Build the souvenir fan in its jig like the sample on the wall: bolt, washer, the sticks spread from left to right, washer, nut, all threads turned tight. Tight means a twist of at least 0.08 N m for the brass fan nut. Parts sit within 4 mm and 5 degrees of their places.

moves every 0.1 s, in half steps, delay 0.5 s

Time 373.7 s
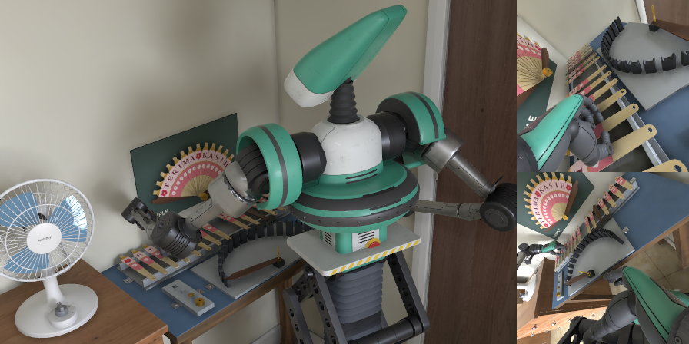C525 R548728616421522443460552575096t515488623i521606624m504606625r487607622l472604602e646680562 L421749641500600500427500432009t518471607i518437608m507457569r490459562l479460555e442685557

L527458492500486500500
L540472487500476500500
L558486480500468500500
L569494477500464500500
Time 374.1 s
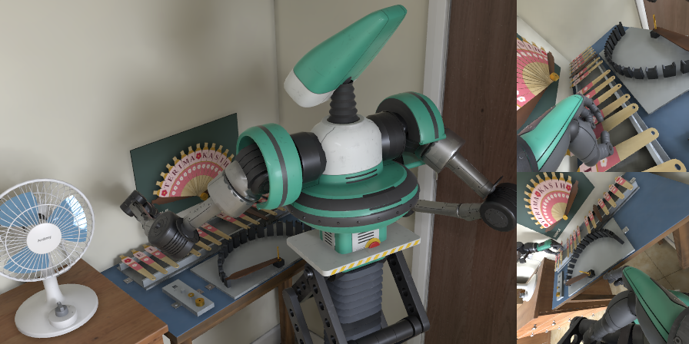C525 R548728616421522443460552575096t515488623i521606624m504606625r487607622l472604602e646680562 L422741641500600500427500432009t518471607i518437608m507457569r490459562l479460555e440683554

L576500477499462498500
L576502477499462498500
L576502477500460500500
L576502477500460500500
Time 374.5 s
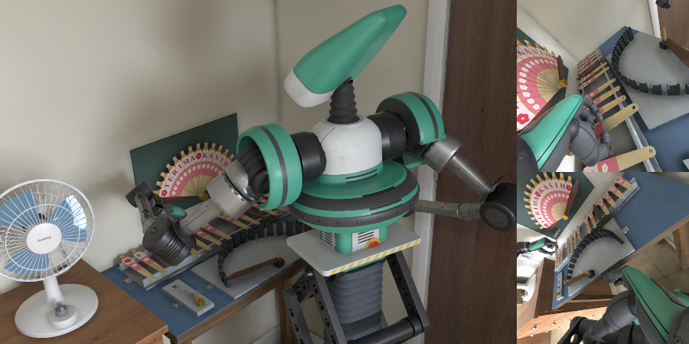C525 R548728617421522443460552575096t515488623i521606624m504606625r487607622l472604602e646680562 L430734638499600500438500421009t518471607i518437608m507457569r490459562l479460555e439683542

L577502476500462500500
L578502477499462498500
L577502479499460498500
L576502477500460500500
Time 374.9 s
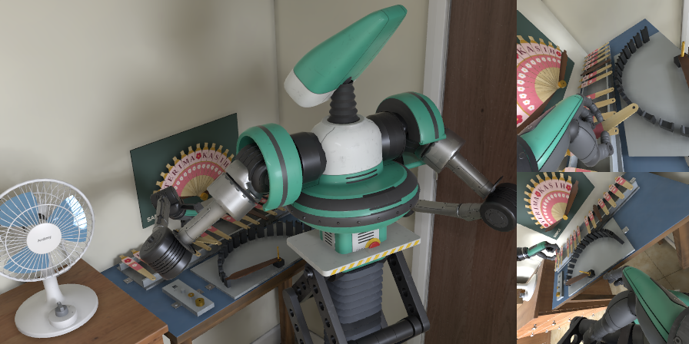C525 R548728616421522443460552575096t515488623i521606624m504606625r487607622l472604602e646680562 L445734633499600500462499407009t518471607i518437608m507457569r490459562l479460555e441681529

L576502477500460500500
L576502477500462500500
L574502478498462501500
L571504478498464501500
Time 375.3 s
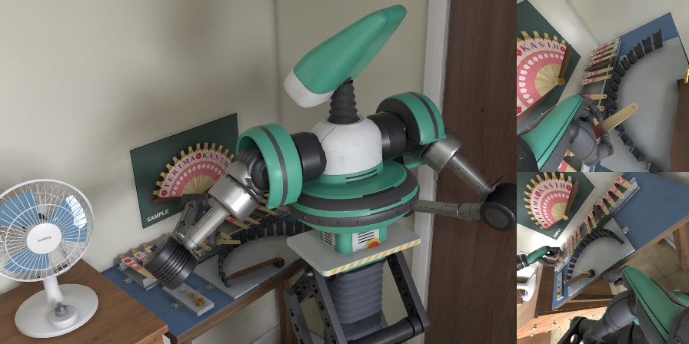C525 R548728616421522443460552575096t515488623i521606624m504606625r487607622l472604602e646680562 L461735628500600500489500401009t518471607i518437608m507457569r490459562l479460555e446684521

L559506482498468501500
L545508486498476501500
L527508492498486501500
L515508496500494500500
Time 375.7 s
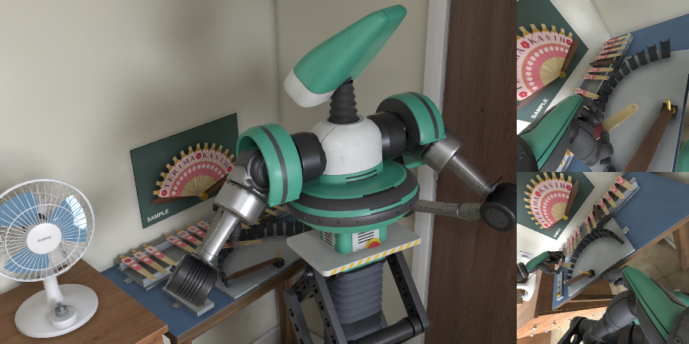C525 R548728616421522443460552575096t515488623i521606624m504606625r487607622l472604602e646680562 L477735623500600500517500401009t518471607i518437608m507457569r490459562l479460555e460693516

hold
hold
hold
hold
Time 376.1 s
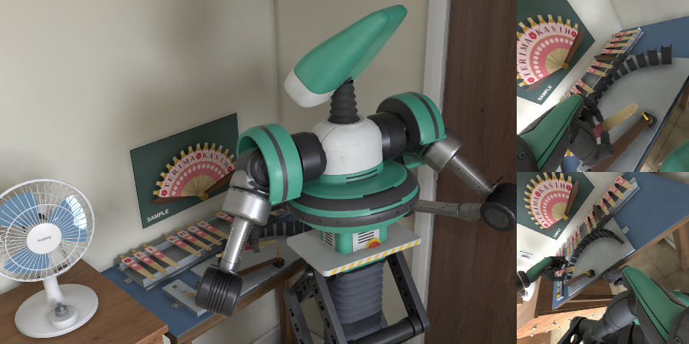C525 R548728616421522443460552575096t515488623i521606624m504606625r487607622l472604602e646680562 L487736619500600500534500406009t518471607i518437608m507457569r490459562l479460555e472699514

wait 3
L500504497
L502506493501498502500
L504508492
L504510492
L502514496
L500514497
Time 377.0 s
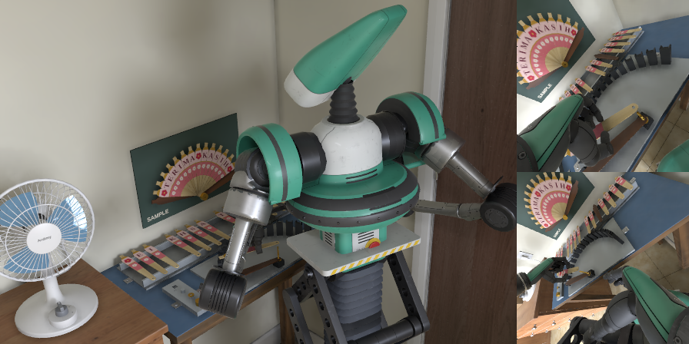C525 R548728616421522443460552575096t515488623i521606624m504606625r487607622l472604602e646680562 L487737619500600500535500406009t518471607i518437608m507457569r490459562l479460555e473699514

L500510500
L500508500
hold
hold
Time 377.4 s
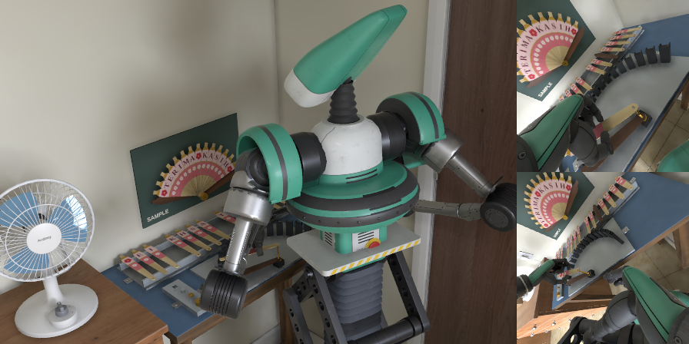C525 R548728616421522443460552575096t515488623i521606624m504606625r487607622l472604602e646680562 L488739618500600500536501407009t518471607i518437608m507457569r490459562l479460555e474698512

hold
hold
L500512500
L500524500
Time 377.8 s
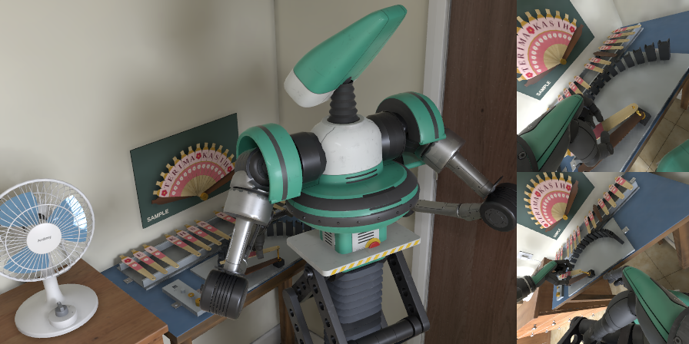C525 R548728616421522443460552575096t515488623i521606624m504606625r487607622l472604602e646680562 L488741618500600500536501407009t518471607i518437608m507457569r490459562l479460555e474698512

L500534500
L500538500
L500532500
L499520498i500503499r500500499
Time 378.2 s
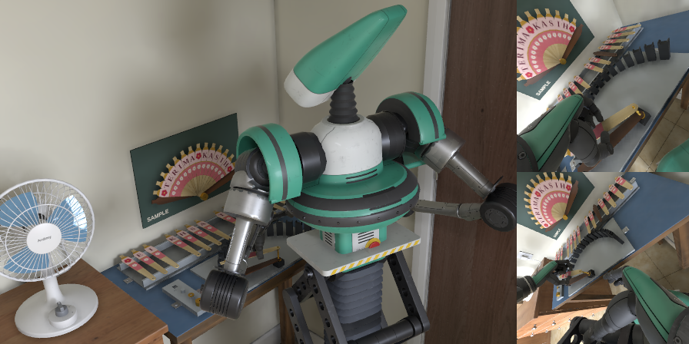C525 R548728616421522443460552575096t515488623i521606624m504606625r487607622l472604602e646680562 L488742618500600500536500407009t518471607i518437608m507457569r490459562l479460555e474698512

Lt500499500i500501500
L500502500t500501500i500499500r500500501
Lt500502500r500500501
Lt500503500i500498500
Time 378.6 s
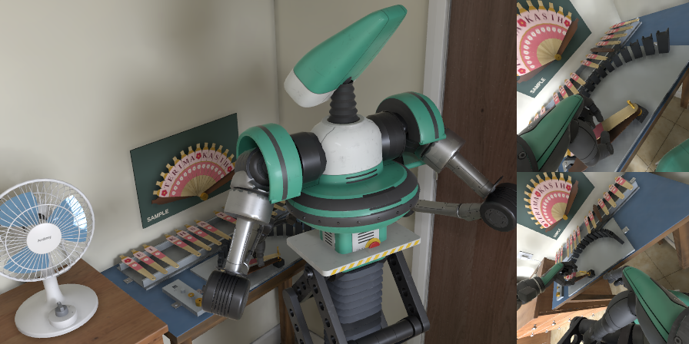C525 R548728616421522443460552575096t515488623i521606624m504606625r487607622l472604602e646680562 L488748618500600500536500407009t518471607i518437608m507457569r490459562l479460555e475698512

Lt499505500i499493500m500500502r500500502l500500502
Lt499503500m500500504
Lm500500504r500500502
Lm500500503r500500502l500500502
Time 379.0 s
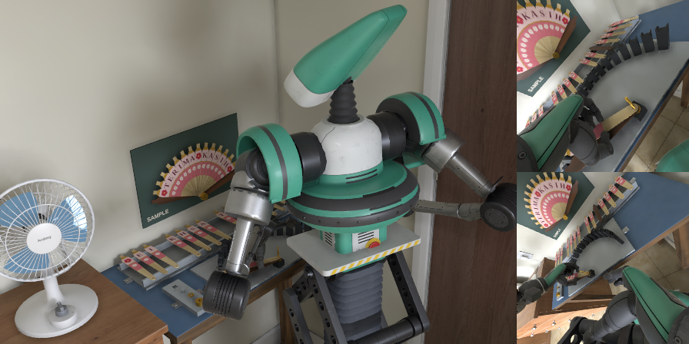C525 R548728616421522443460552575096t515488623i521606624m504606625r487607622l472604602e646680562 L488749618500600500536501407010t518472607i518437608m507457569r491459562l479460555e475698511

hold
Lr500500502
Lm500500501l501501501
hold
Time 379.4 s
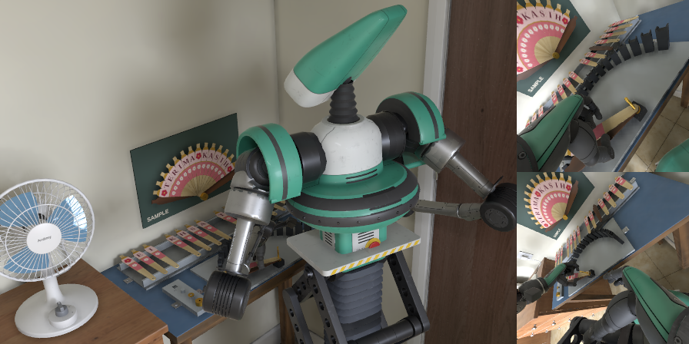C525 R548728616421522443460552575096t515488623i521606624m504606625r487607622l472604602e646680562 L488749618500600500536501407018t517476607i517430608m507457573r491459564l478460558e475698511

hold
L500494500
L500484500
L500468500
L498456501500502500500
L496448508500504500500
L496450518500510500500
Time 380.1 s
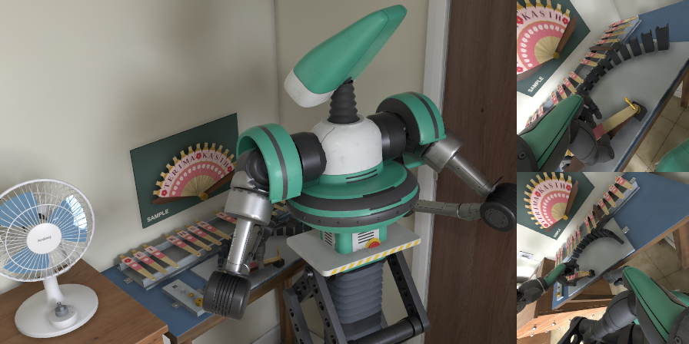C525 R548728616421522443460552575096t515488623i521606624m504606625r487607622l472604602e646680562 L488749618500600500536501407018t517476607i517430608m507457574r491459566l479461559e475698511

L494462532500518500500
L490478546499524498500
L486492557499532498500
L485498562502536499500
